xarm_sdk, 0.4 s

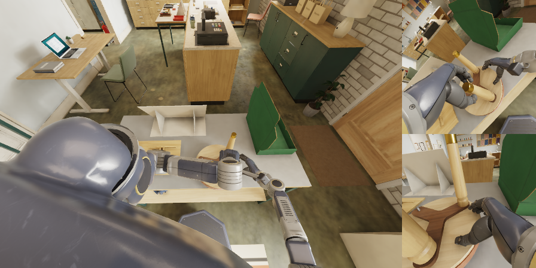R 480 30 77, -16 69 -70, 91 38 16, 84, tips 21 0 125, 21 98 126, 4 98 125, -10 99 121, -28 99 105. L 375 52 259, 0 -1 -100, -96 -27 0, 32, tips 15 -23 124, 24 -70 125, 6 -70 125, -10 -41 66, -22 -39 60. Base. Head 32 54. Camera 117 38 828, 49 31 -82, 53 -85 -1
right.set_servo_cartesian([480.1, 29.9, 77.1, 167.2, -44.0, 121.5])
right.set_gripper_position(740)
right.move_thumb(21.2, -0.5, 125.1)
right.move_index(21.1, 98.0, 125.8)
right.move_middle(4.4, 98.2, 125.3)
right.move_ring(-9.6, 99.3, 120.8)
right.move_little(-27.9, 99.0, 105.2)
left.set_servo_cartesian([374.9, 51.8, 259.0, 180.0, -0.8, -74.4])
left.set_gripper_position(285)
left.move_thumb(15.4, -22.8, 124.2)
left.move_index(24.0, -70.2, 124.9)
left.move_middle(5.8, -69.8, 124.6)
left.move_ring(-9.8, -40.7, 65.8)
left.move_little(-21.6, -38.9, 59.6)
base.move(0.0, 0.0, 0.0)
head.move(31.9, 53.9)

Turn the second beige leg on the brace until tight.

right.set_servo_cartesian([477.3, 30.8, 71.0, 167.9, -43.9, 121.3])
right.set_gripper_position(766)
right.move_thumb(14.8, -2.8, 124.8)
right.move_index(21.0, 97.9, 125.0)
right.move_middle(4.3, 98.4, 125.3)
right.move_ring(-12.4, 98.1, 121.7)
right.move_little(-28.0, 99.4, 105.0)
left.set_servo_cartesian([375.1, 53.1, 257.5, 179.7, -0.2, -75.0])
left.set_gripper_position(211)
left.move_thumb(15.4, -27.8, 124.2)
left.move_index(24.0, -67.2, 124.9)
left.move_middle(6.8, -65.8, 124.6)
left.move_ring(-9.9, -40.7, 65.9)
left.move_little(-21.4, -38.9, 59.6)
base.move(0.0, -0.1, 0.0)
